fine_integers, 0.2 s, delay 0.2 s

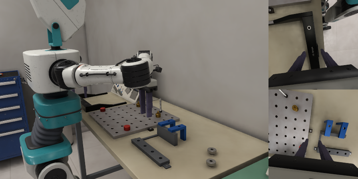R 377 -285 967, 0 1 -100, -6 -100 -1, 44. L 275 371 921, 0 0 -100, -100 3 0, 69. Base. Camera -185 -1121 1337, 50 83 -24, 85 -53 -5
37716,-28496,96735,-31345,905,40,4438,27493,37067,92109,21876,-22511,65,6858,0,0,0

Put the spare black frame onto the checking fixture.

43888,-34539,96576,-31415,925,-39,4438,27543,37051,88930,21877,-22512,67,6858,-6,3,2
